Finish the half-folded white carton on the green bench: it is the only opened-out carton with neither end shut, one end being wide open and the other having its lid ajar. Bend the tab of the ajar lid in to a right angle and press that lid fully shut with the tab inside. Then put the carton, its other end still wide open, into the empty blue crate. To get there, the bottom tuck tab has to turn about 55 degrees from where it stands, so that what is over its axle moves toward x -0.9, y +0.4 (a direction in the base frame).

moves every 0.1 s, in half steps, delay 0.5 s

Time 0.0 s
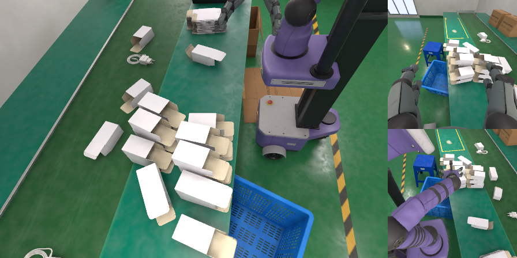C557 R526587390472551418404493528126t518426647i518574647m482574647r482426647e613539484

hold
R491504515506502497500t500506500i500494500m500494500r500506500
R479512536513504493500t500512500i500489500m500489500r500511500
R465522557521506488500t500511500i500489500m500489500r500511500
R454530576529508483500t500509499i500490499m500490499r500510499
R447534587534510481500t500506500i500489500m500489500r500511500
R444534591536510479500t500505500i500490500m500490500r500510500
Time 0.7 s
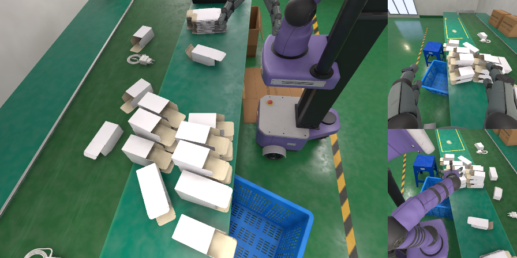C557 R526588391472552419404493529126t518428647i518572647m482572647r482428647e613539484

R442536593538510479500t500505500i500495500m500495500r500505500
R444536593538510479500t500506500i500497500m500497500r500503500
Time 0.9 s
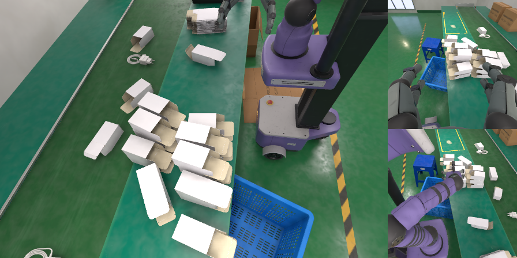C557 R522590397473559424405495530110t518437647i518563647m482563647r482437647e612539481

R444536591536510481500t500504501i500487500m500487500r500513500
R442538591536510481500t500498500i500499500m500499500r500501500
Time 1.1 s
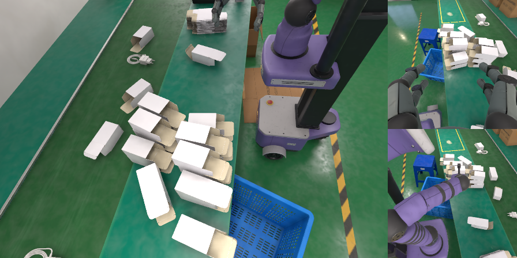C557 R517594407475570433406498533099t518442647i518557647m482557647r482443647e609537477

R446544589534510481500t500500499i500501500m500501500r500499500
R447550585533510483500t500502500i500505500m500505500r500495500
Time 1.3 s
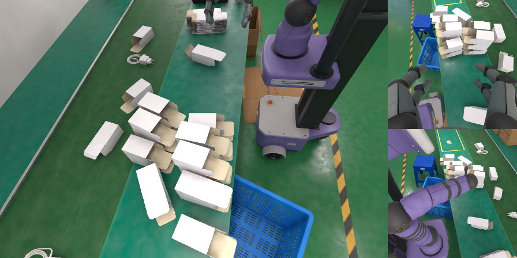C557 R512597415478578441407500536092t518444647i518552647m482552647r482448647e606536475

R451562581529508485500t500503500
R456576572525506488500
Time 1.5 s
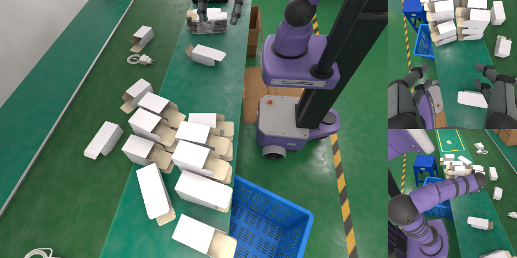C557 R506602426483587454408503539087t518448647i518551647m482551647r482449647e599535471

R461588562519506490500
R465594555515504493500
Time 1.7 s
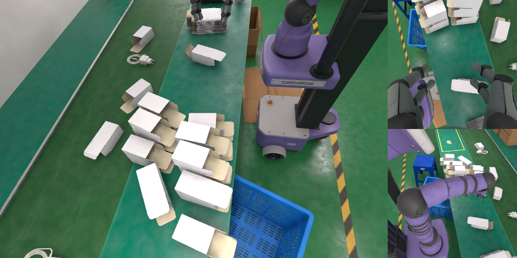C557 R498608439489595469410504544085t518447647i518548647m482548647r482452647e587534466

R468598553512502495500
R470598551510504495500
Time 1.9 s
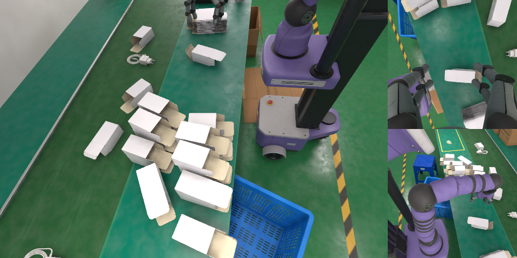C557 R494612446493597478412504547085t518449647i518549647m482549647r482451647e582535465

R476586542510504495500
R481566532508502497500
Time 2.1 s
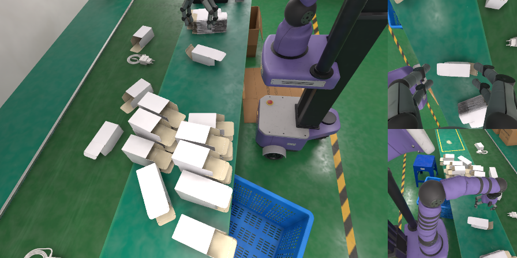C557 R490621454497599486413504549084t518450647i518550647m482550647r482450647e573536463

R490538519
R497514508502500500500
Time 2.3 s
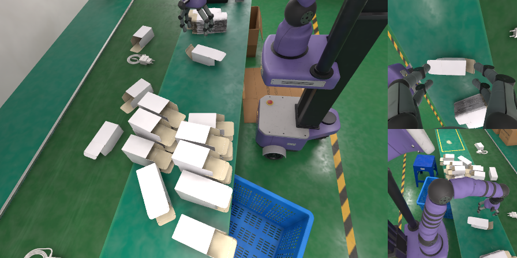C557 R486632460500600492414504550084t518450647i518550647m482550647r482450647e565538461

hold
hold
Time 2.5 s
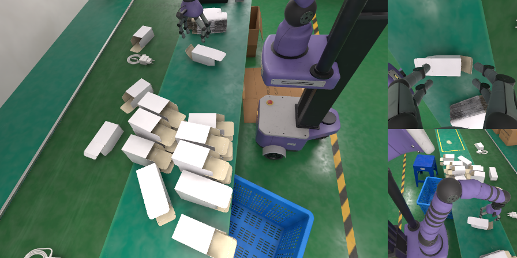C557 R483643465503600495415505552084t518450647i518550647m482550647r482450647e556541460

hold
R502502500
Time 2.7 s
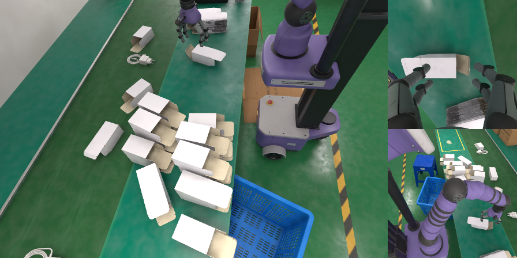C557 R481649468503600497415504552084t518450647i518550647m482550647r482450647e550543460

R502514500498500498500
R502526502498500496500
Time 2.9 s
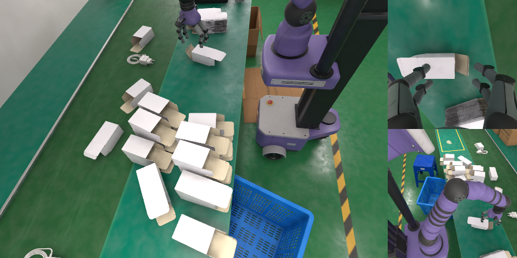C557 R481650469504600498415504552084t518450647i518550647m482550647r482450647e548544460

R502530502
R502528500
R500520500
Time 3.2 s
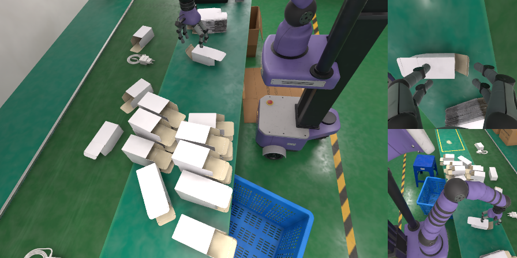C557 R481650469503600498415504552084t518450647i518550647m482550647r482450647e549544460

R500514500
R500506500
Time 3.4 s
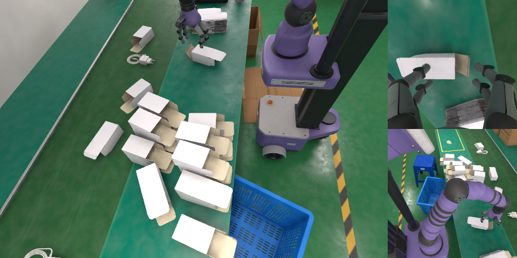C557 R481652469504600497415505552084t518450647i518550647m482550647r482450647e548544460

hold
hold
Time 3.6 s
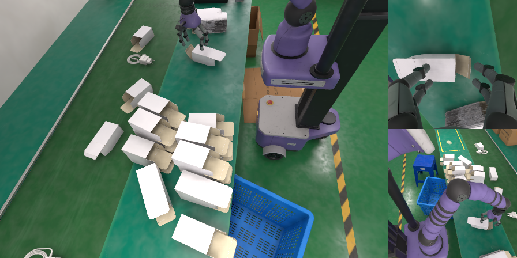C557 R481655469505600497415506552084t518450647i518550647m482550647r482450647e546546460

hold
R500504500
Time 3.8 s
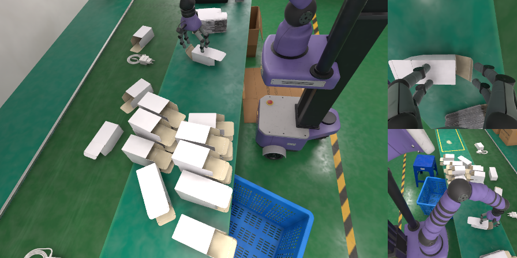C557 R481658469505600497415506552084t518450647i518550647m482550647r482450647e544546460

R500506500
R500506500
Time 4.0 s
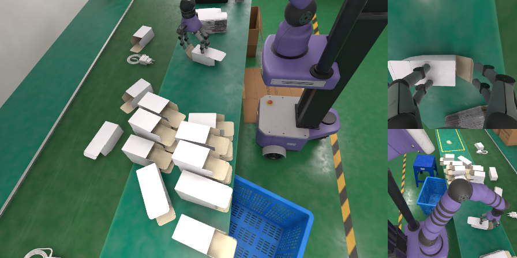C557 R481658469505600497415506552084t518450647i518550647m482550647r482450647e544546460

hold
hold
R502504500500500500500i500491500m500491500
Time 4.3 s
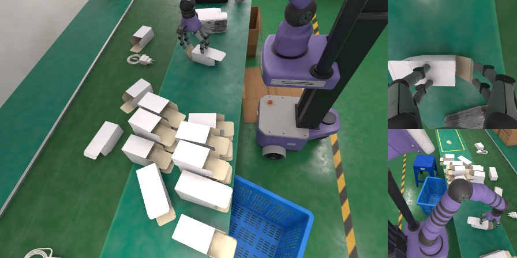C557 R481659469505600497415506552084t518450647i518550647m482550647r482450647e544547460

Ri500484500m500484500
Ri500484499m500484500r500499500
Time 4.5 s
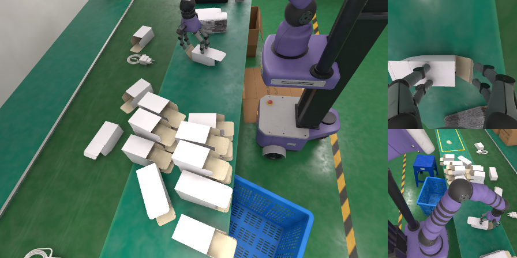C557 R481659469505600497415506552084t518450647i518550647m482550647r482450647e544547460

Ri500485499m500486500
Ri500488500m500489500
